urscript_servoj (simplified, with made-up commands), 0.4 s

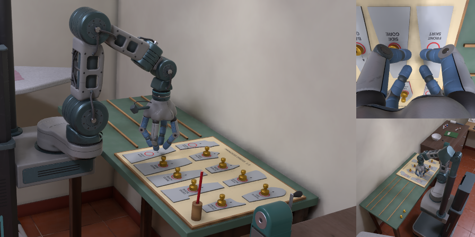R joints 81 -81 -5 133 0 52 -44, 350 -161 59, 0 0 -100, 72 70 0, 30, tips 0 -25 157, 25 0 158, 0 24 157, -24 0 157. Torso joints 501. Base. Camera -473 -1566 770, 50 79 -35, 86 -51 7
servoj([1.4053, -1.4194, -0.0835, 2.3131, 0.0049, 0.9104, -0.7627])
rq_move(208)
set_thumb([0.000, -0.025, 0.157])
set_index([0.025, 0.000, 0.158])
set_middle([0.000, 0.024, 0.157])
set_ring([-0.024, 0.000, 0.157])
set_torso([0.501])
set_base([0.000, 0.000, 0.0000])

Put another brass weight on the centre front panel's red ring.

servoj([1.1999, -1.5520, -0.0951, 2.3253, -0.0007, 0.9108, -0.4214])
set_index([0.025, 0.000, 0.157])
set_base([0.000, 0.000, 0.0003])
